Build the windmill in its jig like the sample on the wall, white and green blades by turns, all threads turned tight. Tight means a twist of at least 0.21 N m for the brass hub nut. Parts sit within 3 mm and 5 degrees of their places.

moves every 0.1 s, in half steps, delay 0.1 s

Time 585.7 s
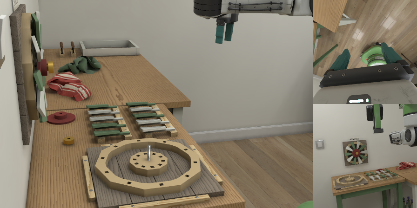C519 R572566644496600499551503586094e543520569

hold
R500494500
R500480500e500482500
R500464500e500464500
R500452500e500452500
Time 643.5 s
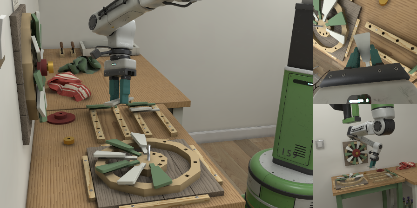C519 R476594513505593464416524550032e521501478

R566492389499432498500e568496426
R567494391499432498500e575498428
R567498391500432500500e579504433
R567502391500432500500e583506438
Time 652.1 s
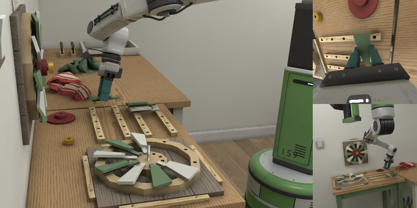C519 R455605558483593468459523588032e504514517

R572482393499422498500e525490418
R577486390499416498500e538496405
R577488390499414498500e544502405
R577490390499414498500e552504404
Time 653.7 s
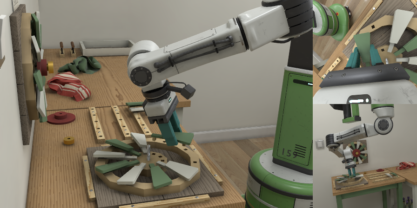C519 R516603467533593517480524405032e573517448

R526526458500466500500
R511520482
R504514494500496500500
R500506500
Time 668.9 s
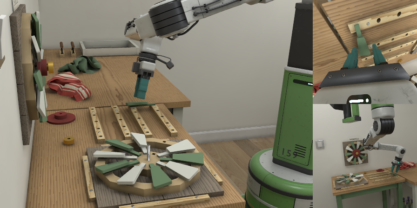C519 R485609575481594471525476406044e508528513

R502538499498500501466
R502530499
R502516499
R500506500
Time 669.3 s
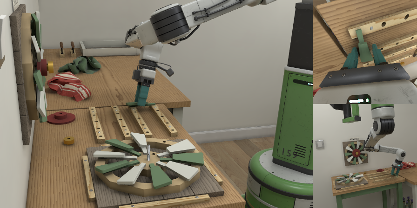C519 R486615575481594470525475406043e509532515

hold
hold
hold
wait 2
R500488500
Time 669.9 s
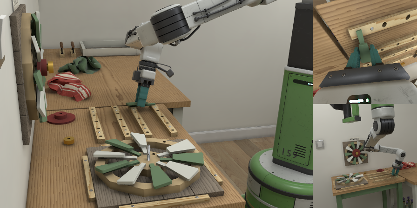C519 R486616575481594470525475406031e510533515

R500476500
R501460496500504500500
R503450484500512500500
R507452453500532500500e505454435
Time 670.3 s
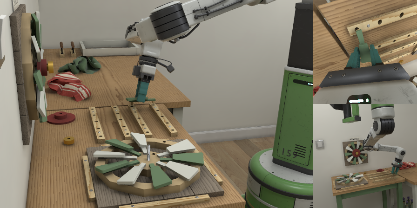C519 R486610574480594471523476406031e509531513

R512464422500552500500e519442401
R514474396500570500500e538432375
R519480386500578500500e559426362
R521484381500582500500e576414362
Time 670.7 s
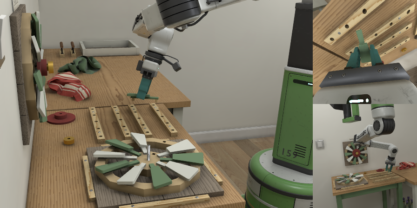C519 R489602553468594484475476406031e517515486

R523488380499584498500e589410377
R523490380499584498500e596402392
R526494384500584500500e593392418
R526496394500578500500
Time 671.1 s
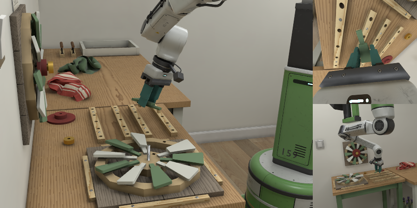C519 R493600530465594502430476433031e531500467

R522498404499570498500
R516500423502558499500
R507498447503540501500
R506498466501526502500e493464517
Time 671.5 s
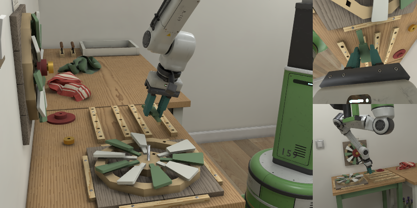C519 R498600511471594518407476471031e541478463

R504500473498520501500e522500484
R506502473500518500500e546522461
R506502473500520500500e558532453
R506502475501520502500
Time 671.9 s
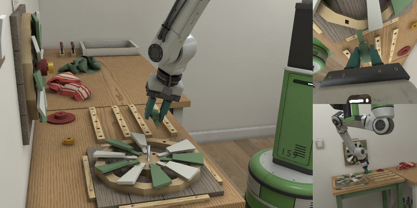C519 R499600505474594522404476485031e544475461

R506500475501520502500
R507500472500520500500
R509504457500532500500e592572454
R514510436500546500500e613602453
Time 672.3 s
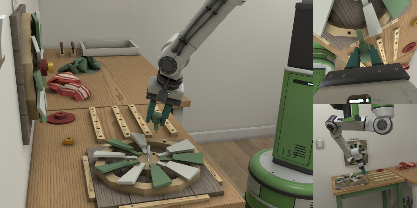C519 R500601499477594526403476501031e558484452

R519514426500550500500e602606470
R516522440501542502500e568584488
R512526460501530502500e531556498
R506522479500516500500e509530501
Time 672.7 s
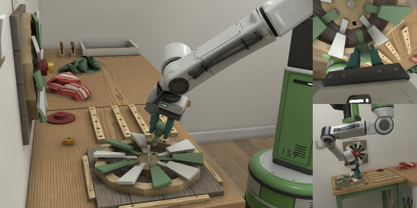C519 R503604485486593533408475531031e578504445

R500514494
hold
R501500502498500501500
hold
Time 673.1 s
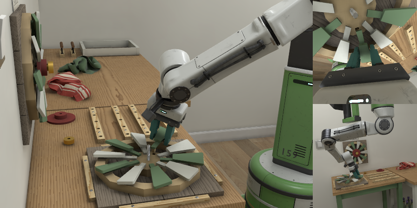C519 R504607484487594533410476535031e579509445

hold
hold
R499502498
R501506497502500499500
R502510499
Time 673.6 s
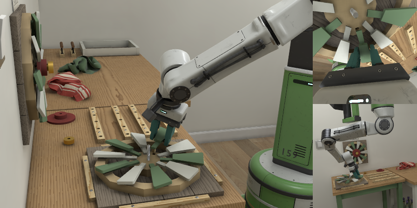C519 R504608483487594533410476535031e579509445

R500512500
R500514500
R500516500
R500512500
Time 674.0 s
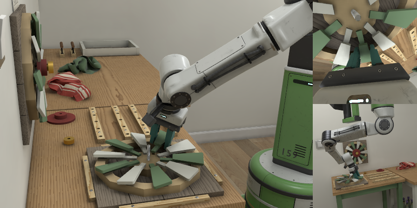C519 R504611483488593533410475535031e579512446

R501508502
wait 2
R501504502500500500510
R501504502500500500509
hold
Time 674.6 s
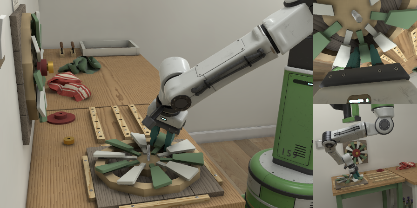C519 R504611483487593534410475535031e579513446

hold
hold
hold
R502492499
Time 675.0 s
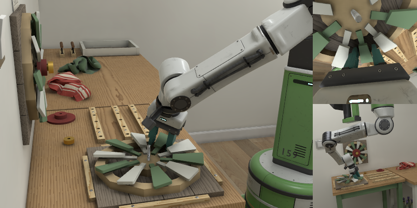C519 R504612484488593533410475535040e579513446

R502480499
R497464503498502501500e499470496
R488446508e492456496
R468436524495508504500e473450501
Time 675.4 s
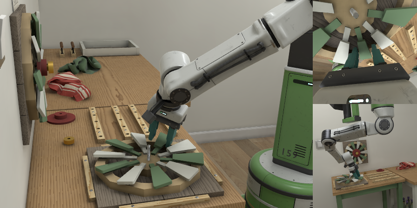C519 R504607484488594533410476536040e579510445

R443440543489516510500e441448507
R420452563484522514518e412454519
R406462572482524515500e394460531
R400470574480526515500e388466542
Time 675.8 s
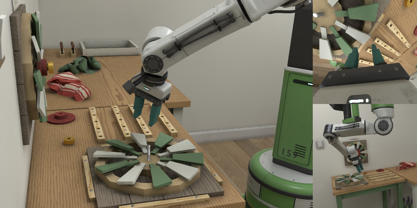C519 R487594496483595525419472551040e562497449

R399484576480526515500e385478554
R397488577479526513500e386480564
R398492579479526513500e390486573
R399498576477526514500e398496579
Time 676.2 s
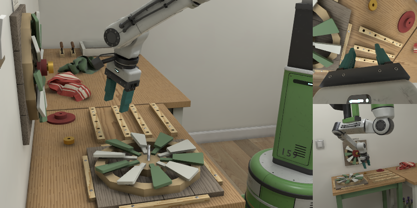C519 R466591512477596514433474570058e537493463

R399502576477526512500e403502588
R399506576476526510500e408508596
R399510576476526510500e416518602
R399518576476526510500e423530608
